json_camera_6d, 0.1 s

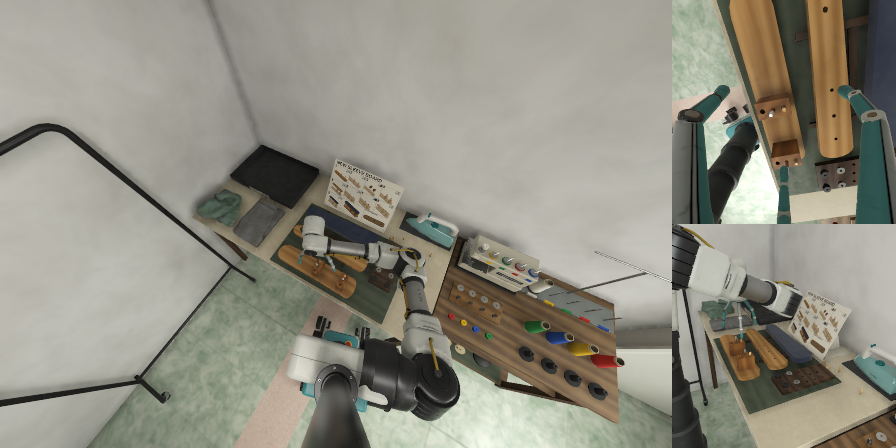R -82 158 1081, 0 49 87, 95 -27 15, 175, tips 0 -96 200, 83 48 200, -84 48 200. Base. Camera 1992, 0 -49 -87
{"arm": {"position": [-0.082, 0.158, 1.081], "rotation": [-0.308, -0.827, 0.471, 0.952, -0.268, 0.152], "gripper": 0.175, "thumb": [0.000, -0.096, 0.200], "index": [0.083, 0.048, 0.200], "middle": [-0.084, 0.048, 0.200]}, "base": [0.000, 0.000, 0.000]}

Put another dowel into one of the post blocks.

{"arm": {"position": [-0.072, 0.153, 1.075], "rotation": [-0.312, -0.825, 0.471, 0.950, -0.273, 0.151], "gripper": 0.167, "thumb": [0.000, -0.087, 0.199], "index": [0.076, 0.043, 0.200], "middle": [-0.076, 0.044, 0.200]}, "base": [0.000, 0.000, 0.000]}
